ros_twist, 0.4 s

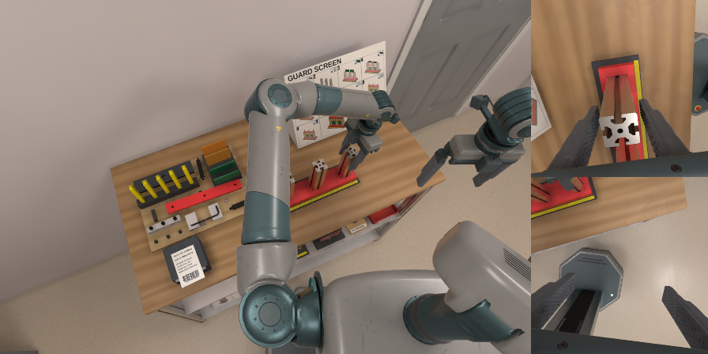R 380 -205 378, 0 0 -100, 0 -100 0, 128. L 587 -27 139, -6 13 -99, -91 -41 0, 58. Base. Camera 24 229 1084, 46 3 -89, 1 -100 -3

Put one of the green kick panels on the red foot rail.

right_twist: {linear: {x: 0.000, y: 0.000, z: 0.000}, angular: {x: 0.00, y: 0.00, z: 0.00}}
right_gripper: {position: 0.128}
left_twist: {linear: {x: 0.000, y: 0.000, z: 0.046}, angular: {x: 0.00, y: 0.00, z: 0.00}}
left_gripper: {position: 0.058}
cmd_vel: {linear: {x: 0.000, y: 0.000}, angular: {z: 0.000}}
